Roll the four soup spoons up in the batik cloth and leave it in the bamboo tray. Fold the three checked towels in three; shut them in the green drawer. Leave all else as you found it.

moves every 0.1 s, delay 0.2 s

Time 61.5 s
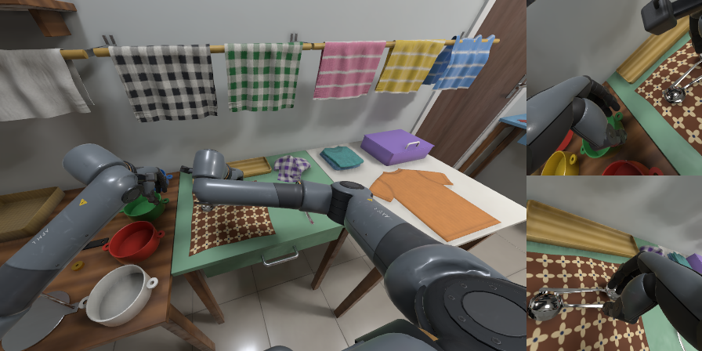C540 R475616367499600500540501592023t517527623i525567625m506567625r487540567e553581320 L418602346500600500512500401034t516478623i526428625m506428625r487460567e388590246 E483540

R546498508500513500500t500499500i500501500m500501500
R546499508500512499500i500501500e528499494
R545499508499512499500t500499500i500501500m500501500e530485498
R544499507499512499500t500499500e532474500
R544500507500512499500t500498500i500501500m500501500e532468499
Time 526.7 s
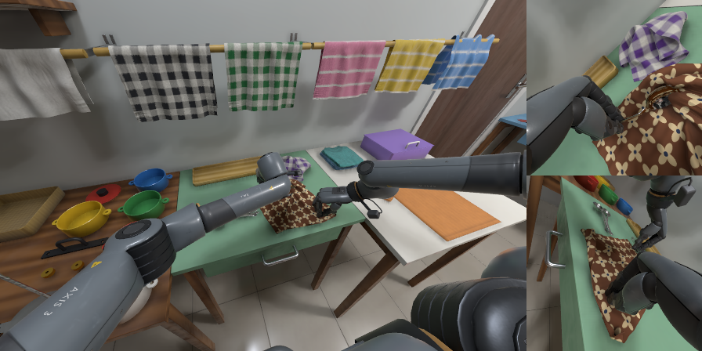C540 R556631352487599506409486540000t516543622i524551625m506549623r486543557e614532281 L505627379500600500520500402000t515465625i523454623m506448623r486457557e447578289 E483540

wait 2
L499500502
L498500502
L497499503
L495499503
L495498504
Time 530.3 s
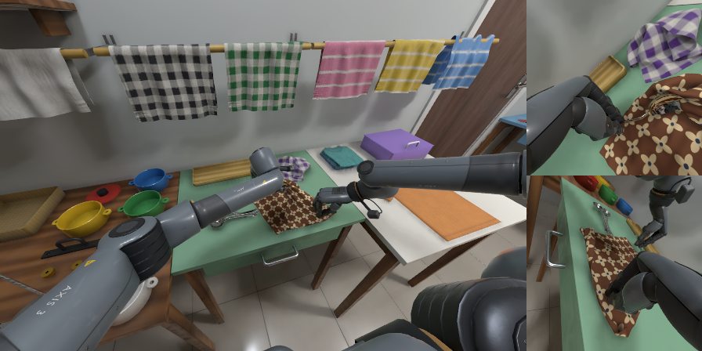C540 R556631353487599506409486540000t516544622i524551625m506549623r486543557e614532281 L500626383500600500520500402000t514465625i523454623m506448623r486457557e445577290 E483540

L496499503
L496499503
hold
L497500503
hold
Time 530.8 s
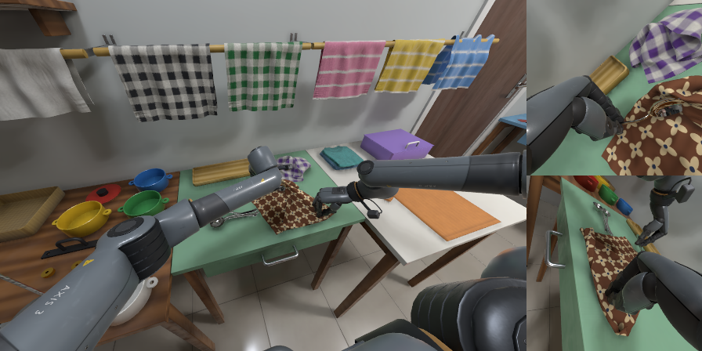C540 R556631353487599506409486540000t516544622i524551625m506549623r486543557e614532281 L498625384500600500520500402000t514466625i523455623m506448624r486457557e445576290 E483540

hold
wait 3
Lt511466485i499509495
hold
hold
hold
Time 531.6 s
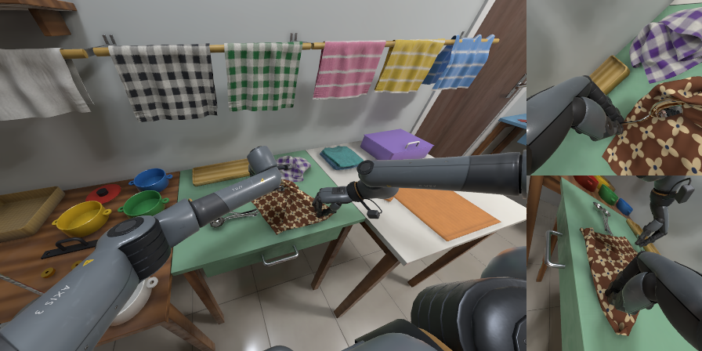C540 R556631353487599506409486539000t516544622i524551625m506549623r486543557e614532281 L498625384500600500520500402000t514466625i523455623m506448624r486457557e445576290 E483540

hold
hold
hold
hold
hold
hold
Lt512465485i499508496
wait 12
Lt512462482i499509496m500517490
L498499501500497500500t513457478i499512494m500519488
L498499500500496500500t513456477
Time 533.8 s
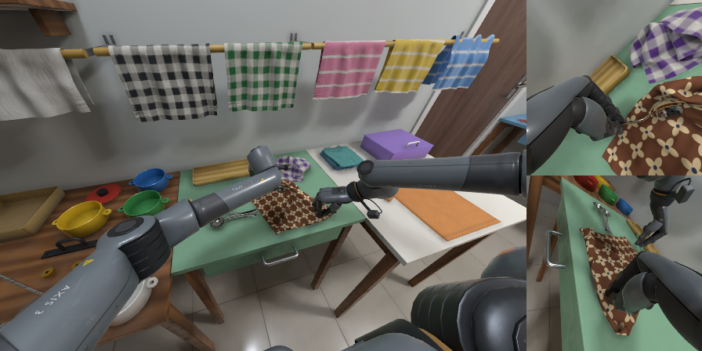C540 R556631353487599506409486539000t516544622i524551625m506549623r486543557e614532281 L498625384500600500520500402000t515466625i523455623m506448624r486457557e445576290 E483540

L498500498500494500500
L498500496500493500500
L498500496500493500500
L498500496500492499500
L500500495500492499500
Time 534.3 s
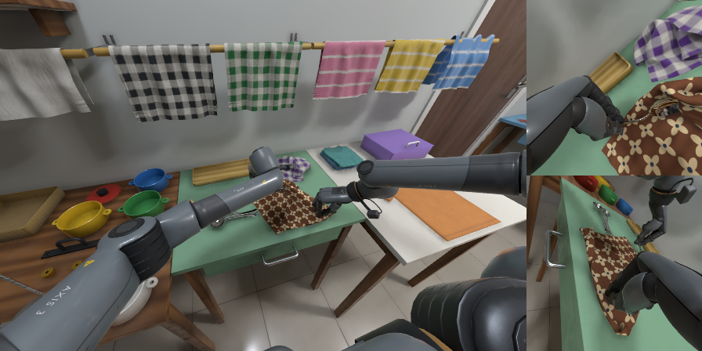C540 R556631353487599506409486539000t516544622i524551625m506549623r486543557e614532281 L498625383499600500527500404000t515465625i523455623m506448623r486457557e445577290 E483540

L500500495500493500500
L500500496500493500500
L500501496500493500500
L500500496500493500500
L500500496500492500500
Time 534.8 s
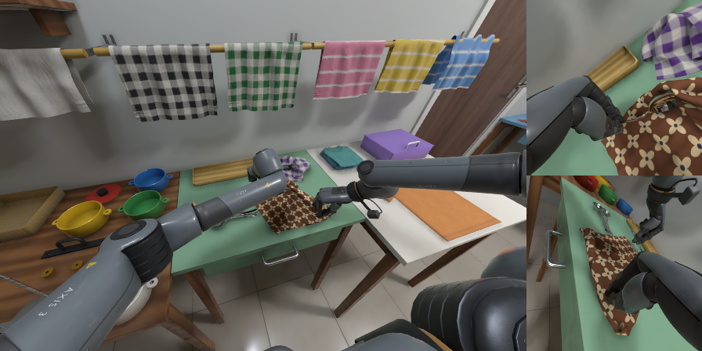C540 R556631353487599506409486540000t516544622i524551625m506549623r486543557e614532281 L498625380500600500538500408000t515465625i523454623m506448623r486457557e445578289 E483540

L500500496500492500500
L500500496500493500500e503498501
L501500496500493500500e503497501
L501500497500493500500
L500500497500493500500
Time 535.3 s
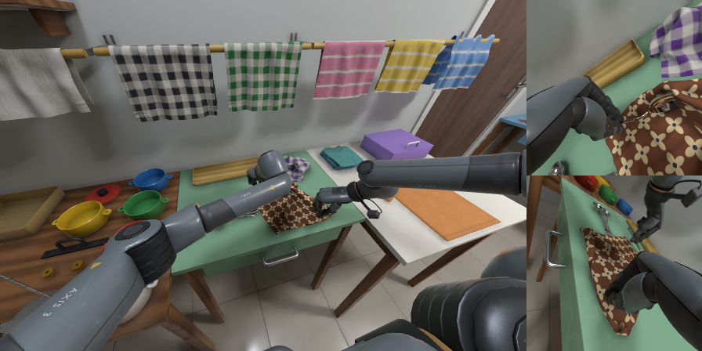C540 R556631353487599506409486539000t516544622i524551625m506549623r486543557e614532281 L498625377500600500549500413000t515465625i523454623m506448623r486457557e447578289 E483540

L500500497500493500500
L500501498500495500500
L500501499500496500500
hold
hold
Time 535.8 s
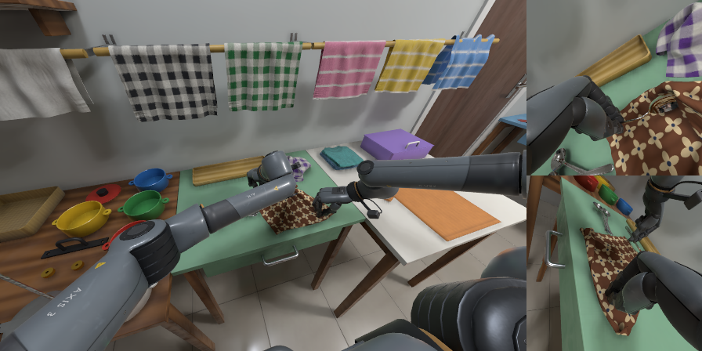C540 R556631353487599506409486540000t516544622i524551625m506549623r486543557e614532281 L498625375499600500557501418000t515465625i523455623m506448623r486457557e449578289 E483540

hold
hold
L500500501
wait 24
L499499501
hold
L498497502
L497496502
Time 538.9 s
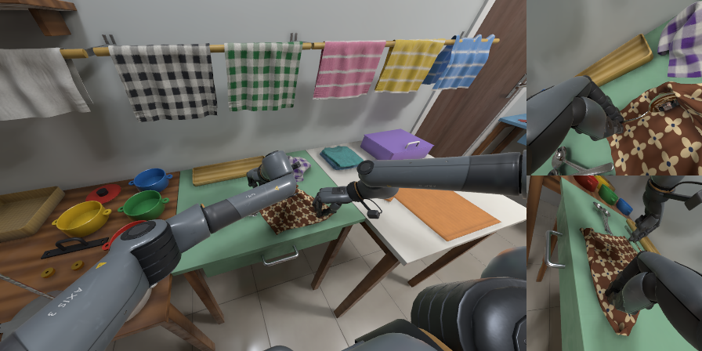C540 R556631353487599506409486540000t516544622i524551625m506549623r486543557e614532281 L498625375499600500558501419000t515465625i523454623m506448623r486457557e449578289 E483540

L496496502
L496496503
L496496503
L496496503
L496496502
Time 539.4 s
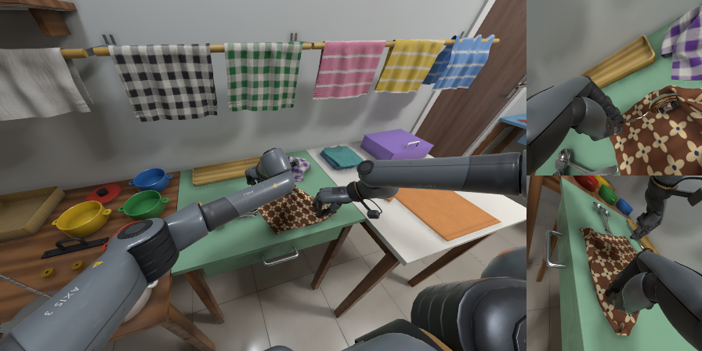C540 R556631353487599506409486540000t516544622i524551625m506549623r486543557e614532281 L497623376499600500558500419000t515465625i523455623m506448623r486457557e448577289 E483540

L496496502
L497497502
L498498502
hold
L499499501
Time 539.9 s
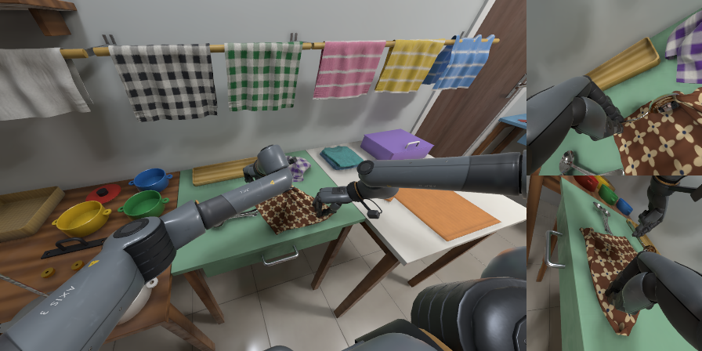C540 R556631353487599506409486540000t516544622i524551625m506549623r486543557e614532281 L495621376499600500558500419000t515465625i523454623m506448623r486457557e447577290 E483540

hold
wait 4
L500500501
L498500502
L497499503
L495499504
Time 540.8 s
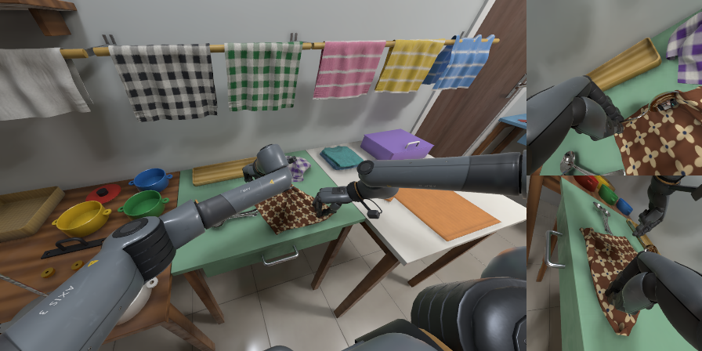C540 R556631353487599506409486540000t516544622i524551625m506549623r486543557e614532281 L494621377499600500558501419000t515465625i523454623m506448623r486457557e447577290 E483540

L495499504
L495499504
L495499504
L495499505
L495499504
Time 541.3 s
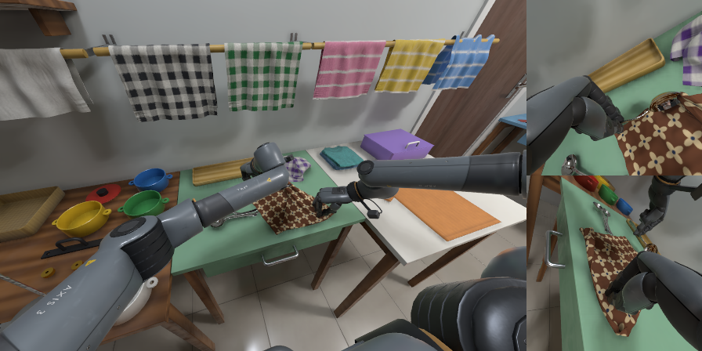C540 R556631353487599506409486540000t516544622i524551625m506549623r486543557e614532281 L492620378499600500558500419000t515465625i523454623m506448623r486457557e446576290 E483540

L495499504
L495499504
L495499504
L496500503t509458477i498519490m500513492
L497499503t505460478i498523488m500510494
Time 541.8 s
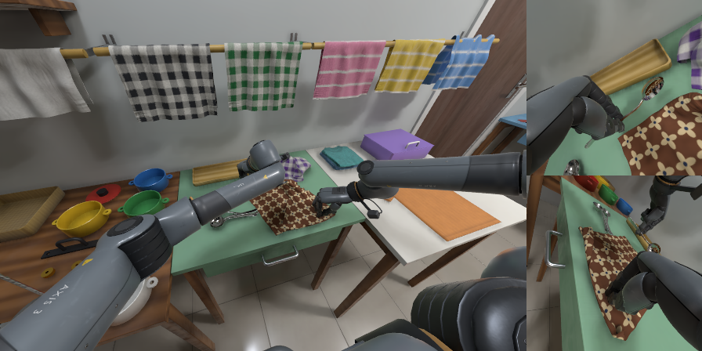C540 R556631352487599506409486540000t516544622i524551625m506549623r486543557e614532281 L489619380499600500559501419000t520463625i524449625m506452621r486457557e445576290 E483540

L497500503
L498500502
Lt503460478m500510494
L500500501
hold
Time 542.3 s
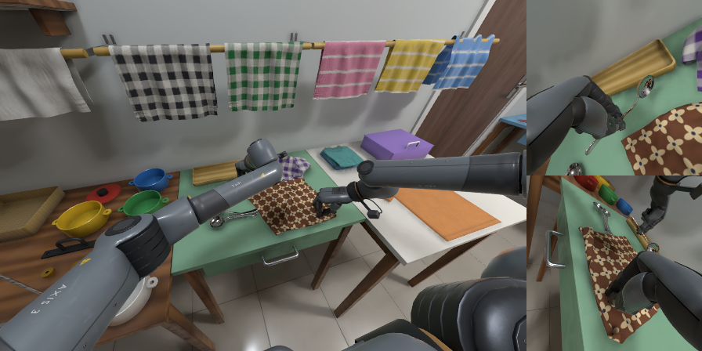C540 R556631352487599506409486540000t516544622i524551625m506549623r486543557e614532281 L487619381500600500559500419000t521462624i524448625m506453621r486457557e445575290 E483540

hold
hold
Lt503461478i498524488m500510494
L501500500
hold
hold
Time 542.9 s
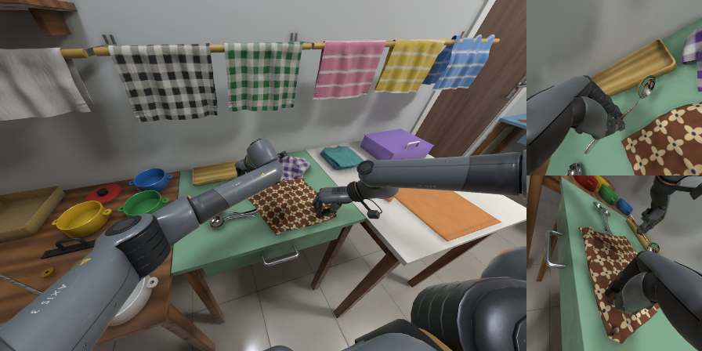C540 R556631352487599506409486540000t516544622i524551625m506549623r486543557e614532281 L487619381500600500559500419000t519462624i524448625m506452621r486457557e445575290 E483540

R500498499499499499500 Lt502461479m500510495
R500490499499500497500
R501479501499504496500t502509496i500496498m500497498r500499502 L501500500
R503471503498508496500t501502500i500499499m500502500r500499505
R506470506498510496500t501491501i501509500m500510501r500498509
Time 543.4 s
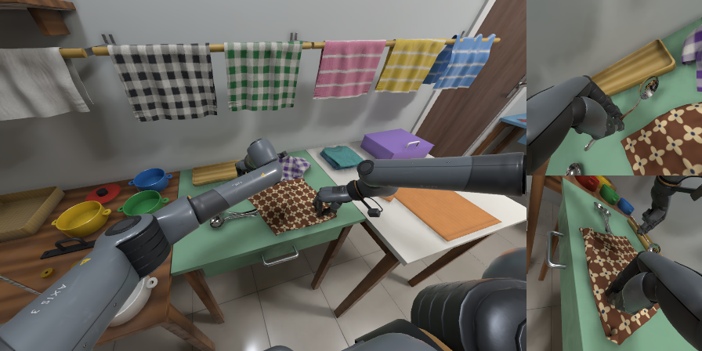C540 R556629352489599505409488539000t516543622i524551625m506549623r486543557e615532279 L487619381499600500559500419000t518462624i524449625m506451623r486457557e444575290 E483540

R509472510498511495500t501497501i501506501m500505501r500498507
R512476514497511496500t501492501i501507499m500508501r500499505
R514478515498510496500t500497500i500503499m500502500
R512484512499507497500t500493500i501507499m500507500 Lt502461479
R507491507499505498500t500493500i501507500m500506500
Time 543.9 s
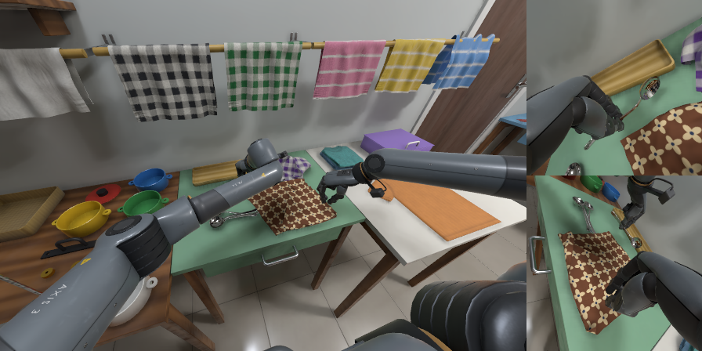C540 R560614356497600501417497556003t517537624i524557625m506557624r487540566e618533270 L488619381499600500559500419000t518462624i524449625m506451623r486457557e445575290 E483540

R503496504
R501499501
hold
Lt503462479m500514492
hold
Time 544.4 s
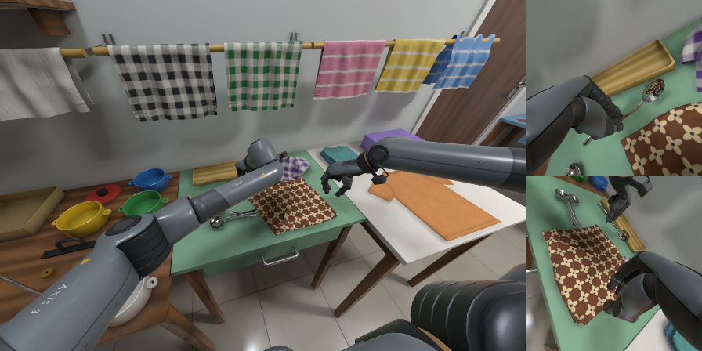C540 R564609360500600500422500562019t517529624i525565625m506565624r487540567e618533270 L488619381499600500559500419000t516462624i524449625m506449624r486457557e445575290 E483540

L504500498500502499500
L509500496499504498500
L515500495499506497500
L519500493499507496500
L521500492498508495500
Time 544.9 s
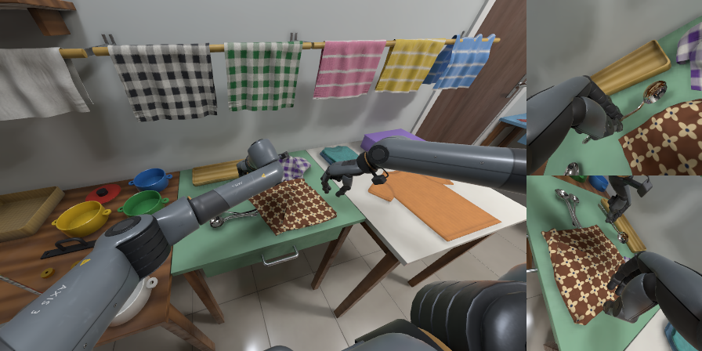C540 R564609359500600500422500562020t517528624i525565625m506565624r487540567e618533270 L489619380501600500556499417000t516462624i524450625m506449624r486457557e444576290 E483540

L521501492498509495500
L521501493498509495500e499500500
Re499497500 L521501493498510495500
L521500494498510495500t503462480i498524487
L521501493498510494500
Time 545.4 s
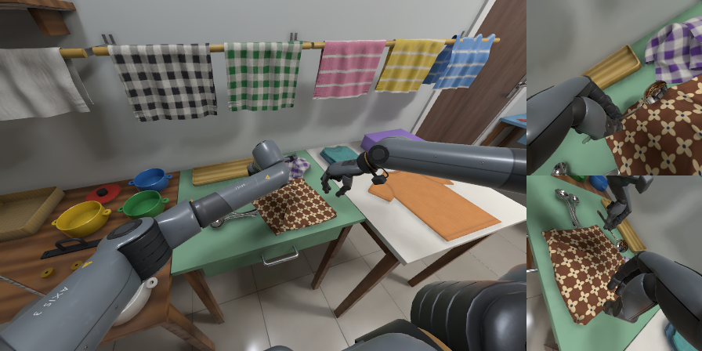C540 R564609359500600500422500562020t517528624i525565625m506565624r487540567e618533270 L501619376509600496543492410000t516462624i524450625m506449624r486457557e445577289 E483540

L521503494498510494500
L520504495497509494500
L518507496497508495500
L517511496497508495500
L512514497497507495500
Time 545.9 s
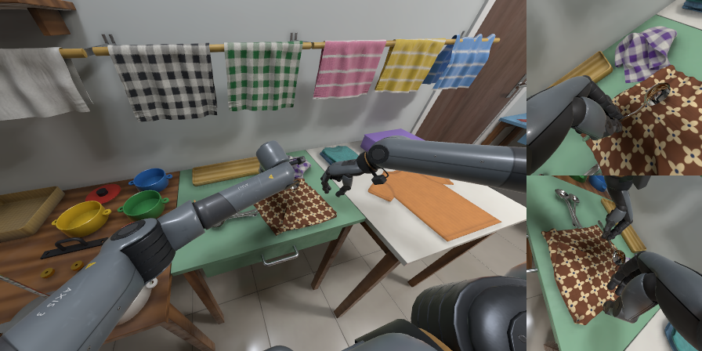C540 R564609360500600500422500562020t517528624i525565625m506565624r487540567e618532270 L513621373518598489524485404000t514462624i524450625m506448624r486457557e447578289 E483540

L507515498498506496500e500501500
L503513499e498497502
L500509500500501499500t507463481m500517491e497498501
Le498499501
L500501500
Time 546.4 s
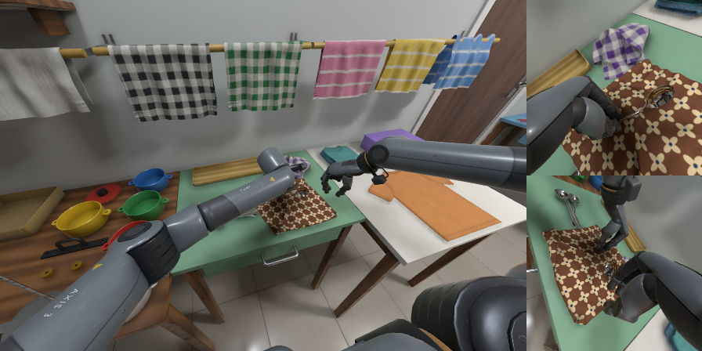C540 R564609360500600500422500562020t517528624i525565625m506565624r487540567e618532270 L519628371523596483512480403000t512462624i524451624m506447624r486457557e448578289 E483540

hold
hold
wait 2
L499499500t509463481m500518489
L499499499
hold
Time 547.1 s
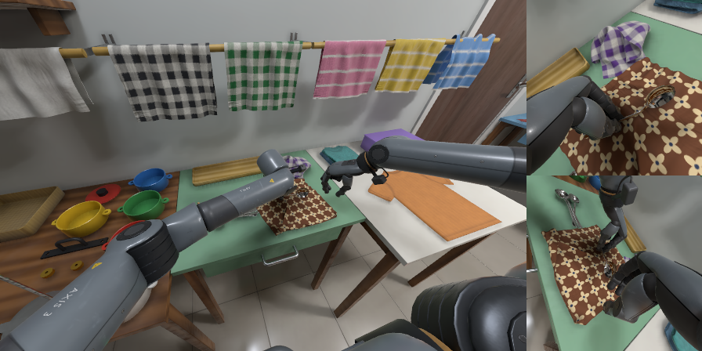C540 R564609360500600500422500562020t517528624i525565625m506565624r487540567e618532270 L519629371523596483512480403000t513462624i524451624m506447625r486457557e448578289 E483540

hold
hold
Lt504480493i499512495m500509496
Lt499500500i500501500m500501500
Lt500501500i500499500m500499500
Lt500501500i500499500m500498500
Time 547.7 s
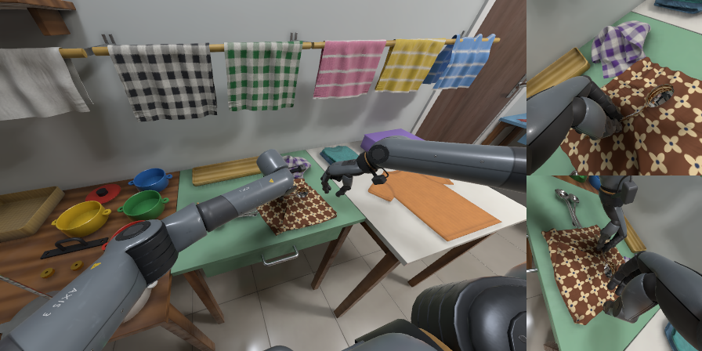C540 R564609360500600500422500562020t517528624i525565625m506565624r487540567e618532270 L518629371523596483512480403000t514463624i524450625m506448625r486457557e448578289 E483540

Lt500500499i500495500m500497499
Lt500501499i500496500m500497500
Lt502506499i501486500m500492500r500502504
L499500500t503510499i502480499m500489501r500502506
Lt503508499m500492500r500502507
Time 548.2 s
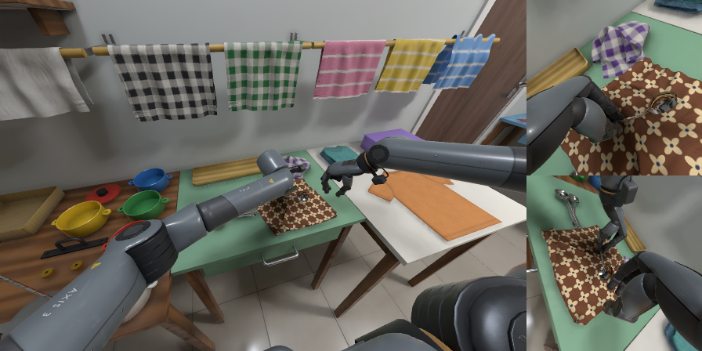C540 R564609360500600500422500562020t517528624i525565625m506565624r487540567e618532270 L519629371523596483512480403004t513467624i524449625m506444624r486457557e448578289 E483540

Lt502502500i501493499m500496500r500501505
Li500500501r500501504
Li500502501r500500502
hold
Lt500499500i500501500
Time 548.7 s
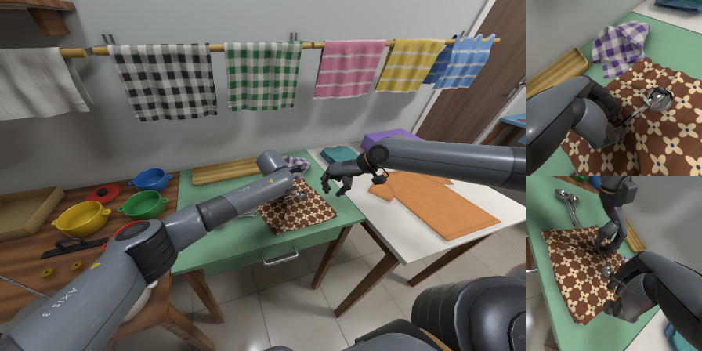C540 R564609360500600500422500562020t517528624i525565625m506565624r487540567e618532270 L518629371523596483512480403024t517474623i525432625m506434624r487460566e447578289 E483540

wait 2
L499491500t500501500m500499500
L498481501i500499500m500498500
L493472501502504502500
L486468500504508504500t500501500i500498500
L478468499505510504500i500499500
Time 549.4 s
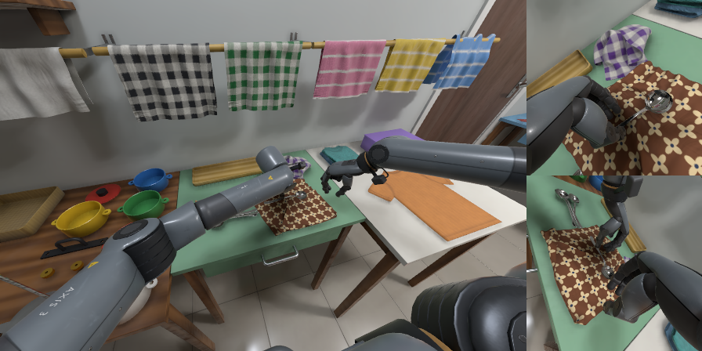C540 R564609360500600500422500562020t517528624i525565625m506565624r487540567e618532270 L518625371523596483512480403024t517473623i525433625m506433625r487460566e447577289 E483540

L471472498506511505500t500502500i500499500m500499500
L466477497507512505500i500499500e463494496
L464482495506513505500m500499500e461494493
L462488494505512504500m500499500e462498490
L460493494504511503500t500501500i500499500m500499500e463501487
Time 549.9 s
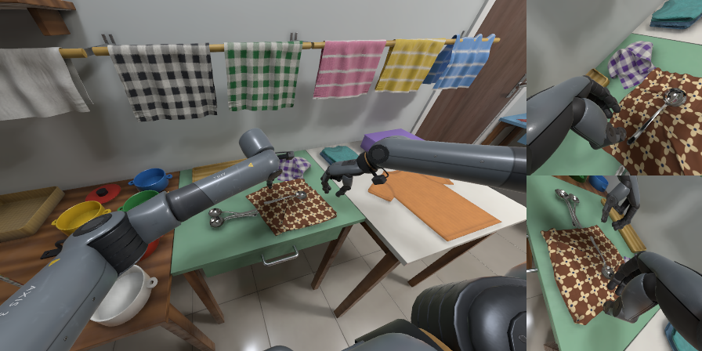C540 R564609360500600500422500562020t517528624i525565625m506565624r487540567e618532270 L505609371512599490495491401027t517475623i525431625m506432625r487460566e432573289 E483540

L459496494504511502500m500499500e463501484
L459496493503510502500t500501500i500499500m500499500
L458497492503510502500
L459497492503509501500
L459498492502509501500
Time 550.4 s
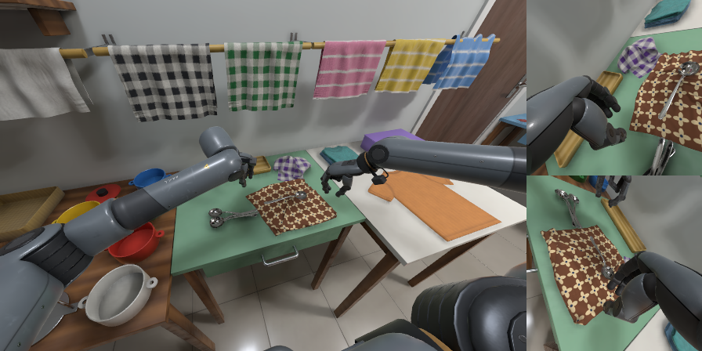C540 R564609360500600500422500562020t517528624i525565625m506565624r487540567e618532270 L483605368505600498474499403030t517476623i526430625m506430625r487460566e412573282 E483540

L459499492502509501500t500501500i500499500m500499500
L462499492502508501500
L467499492502507501500
L475500494501505501500
L483500496501503500500
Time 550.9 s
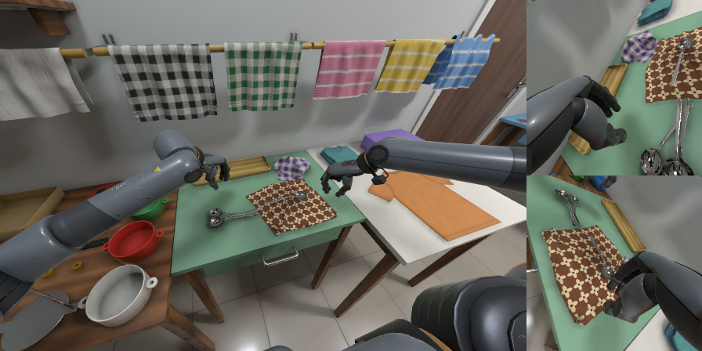C540 R564609360500600500422500562020t517528624i525565625m506565624r487540567e618532270 L461604364503600503458504409031t516477623i526429625m506429625r487460566e396573270 E483540

L492500498
hold
L500500500
hold
Rm500501500 Li500501500m500501500
R501499502500498500500 L503501498499497501500
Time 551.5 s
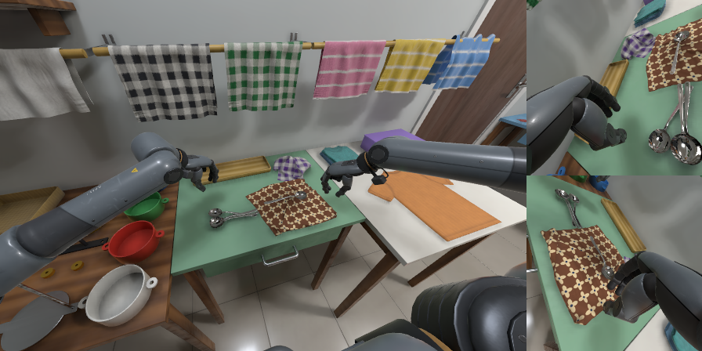C540 R564609360500600500422500562020t517528624i525565625m506565624r487540567e618532270 L453604362503600505453506412032t516477623i526429625m506429625r487460566e391573265 E483540

R503498505500497501500t500499500i500502500m500502500 L507502496499493501500t500498500i500502500m500502500
R505498509500495501500 L511504494499489500500t501496500i500502500
R506498511501494501500t500498500i500502500 L514505492499485500500t500499500i500502500m500502500
R506498513501493501500m500501500 L515507491499484501500t500498500i500502500e505505504
R506498514500493501500t500498500i500502500m500502500 L515508490499484501500t501493499i500505499m500505499r500500498
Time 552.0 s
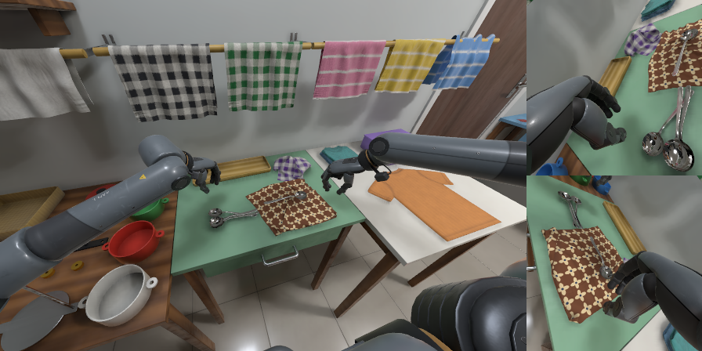C540 R566609362499600500418499557022t517528624i525567625m506567624r487540567e617532272 L456605360502600503465504407027t517475623i526431625m506431625r487460566e392574265 E483540

R505498515500493501500i500501500 L514508490499484500500t501500500i500501500m500501500r500500501
R505499516501493501500t500498500i500502500 L513509490498484500500t500495499i500504499m500503499r500500499
R505500517501493501500i500501500m500501500 L513510490498484500500t499501500i500501500m500501500r500500501
R504500518500493501500i500501500 L513511490499484500500t500498500i500501500m500502500
R504502519500493501500 L514512489500484500500t501492498i500504499m500504499r500500498
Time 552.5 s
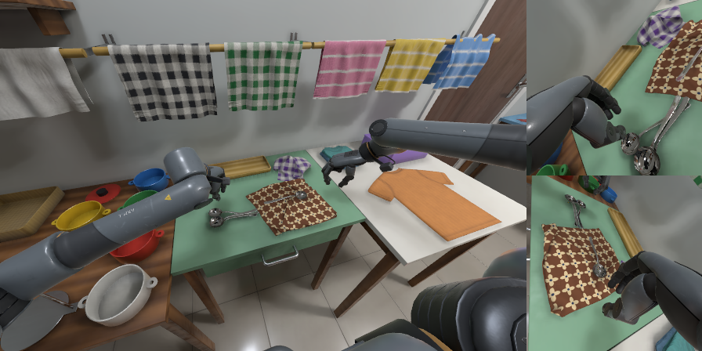C540 R569607370497600501411497546027t516525624i526569625m506569624r487540567e614530280 L464609354500600501495501400019t517470623i525436624m506435624r487460566e396578268 E483540

R504503520500492501500 L514512488500484501500t500501500i500499500m500499500r500500501
R504503521500492501500 L514513487500485501500t500498500i500501500m500501500r500500499
R503503522501493501500t500499500i500501500m500501500 L512515489500485500500t499504502i500498501m500498501r500500502
R503502522501493501500 L508518492500486500500r500500501e512509504
R503501520500493501500 L504519495499489500500
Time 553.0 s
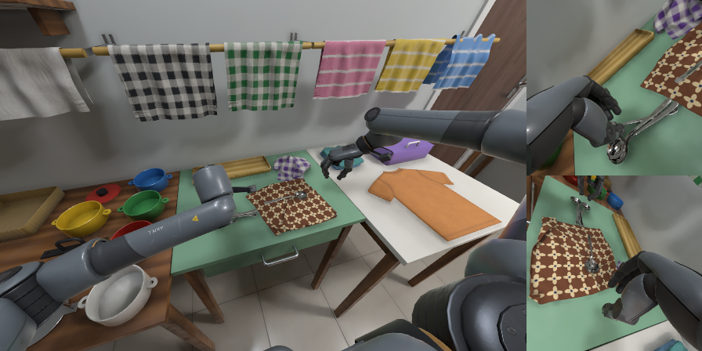C540 R571608381495600501406495533028t516524624i526569625m506569624r487540567e607531293 L471616348500600501524501403015t517468622i525437624m506436624r487460566e404584271 E483540

R502501515500495501500 L501516498500494500500t500501500
R501501510500497500500 L500513499
R501500505e498507504 L500507500
Re501504500
hold
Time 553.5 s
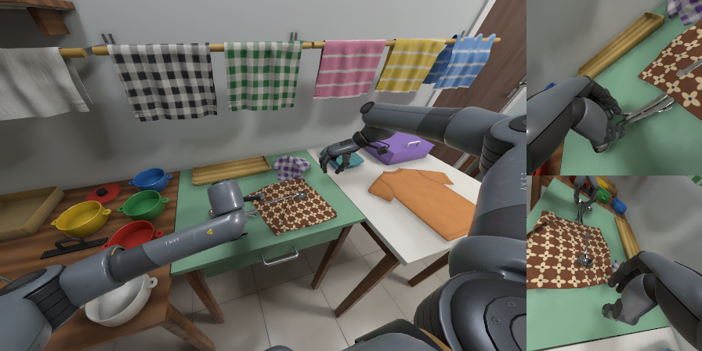C540 R573609389494600501403494523030t516524624i526570625m506570624r487540567e599535304 L473625346500600501537501407019t517471624i525436625m506435624r487460567e408588272 E483540

R499499500501499500500
hold
R500500499500500500500
hold
R500500500
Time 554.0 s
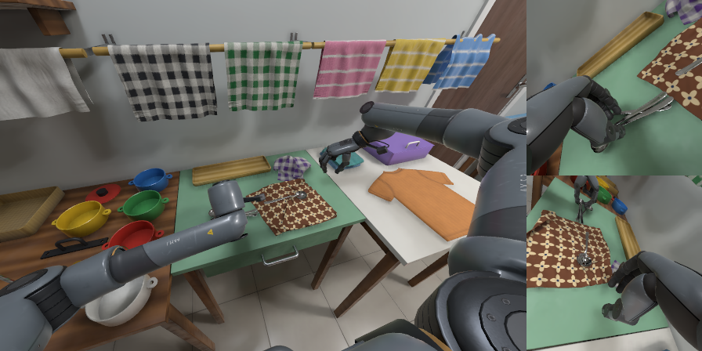C540 R573609390494600502403494523030t516524624i526570625m506570624r487540567e600536304 L473625346500600501537501407019t517471624i525436625m506435624r487460567e408588272 E483540

L500501500
L500503500
L500505500
L500507500
L500507500
L499505500
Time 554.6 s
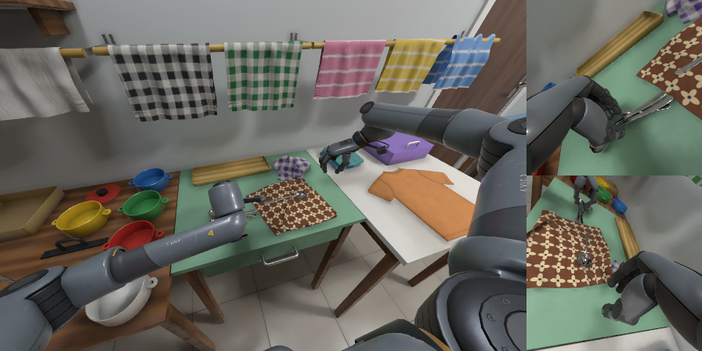C540 R573609390494600501403494523030t516524624i526570625m506570624r487540567e600536304 L473626346500600500537500407019t517471624i525436625m506435624r487460567e408589271 E483540

Li500499500
hold
L500502501
Li500497501
L500502500499500500500
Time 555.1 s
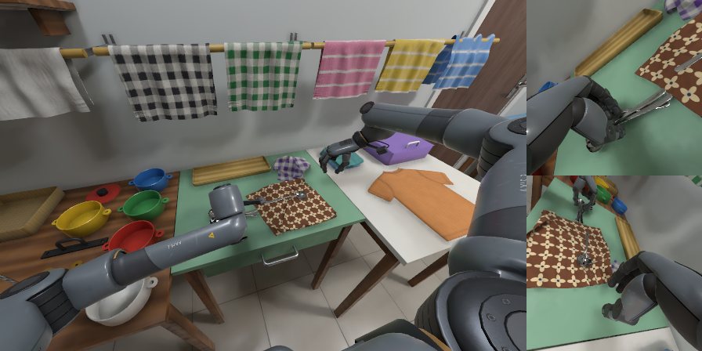C540 R573609390494600501403494523030t516524624i526570625m506570624r487540567e599536304 L473628346500600501537501407018t517471624i525437624m506435624r487460567e408590271 E483540

Li500496501
hold
Lt500498500i500499501m500502500
Lt500495500i500503500m500505500
Li500504500
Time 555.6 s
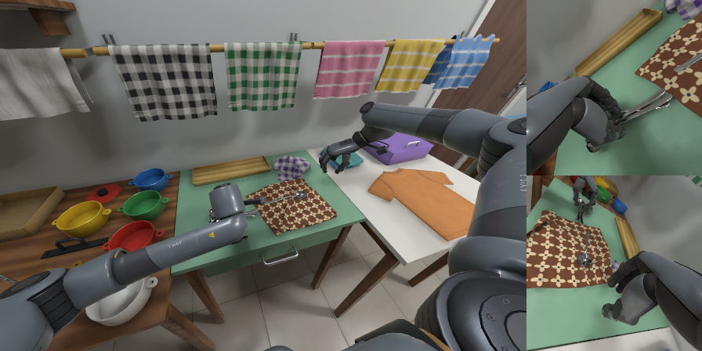C540 R573609390494600501403494523030t516524624i526570625m506570624r487540567e599536305 L473628347500600500537500407019t517471624i525437624m506435624r487460567e408590271 E483540

Lt500495500i500504500m500505500
Lt500496500i500503500m500505500
Lt500501500i500499500m500505500
Lt500498499i500501500m500501499
Lt501491497i500503499m500502498r500500499
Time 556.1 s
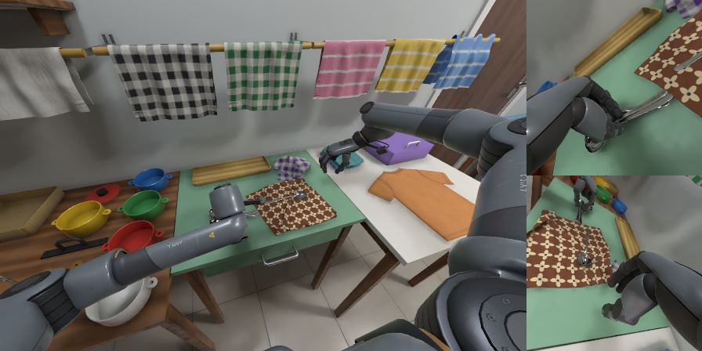C540 R573609390494600501403494523030t516524624i526570625m506570624r487540567e599536304 L473628346500600500537500407008t517466624i525441624m506442625r487460567e408590271 E483540

Lt502484495i500506498m500504497r500500497
Lt502482493i499508497m500508496
L499500500t502484494m500507497r500500497
Lt501490497r500500497
Lt501492497i500504499m500503499r500500497
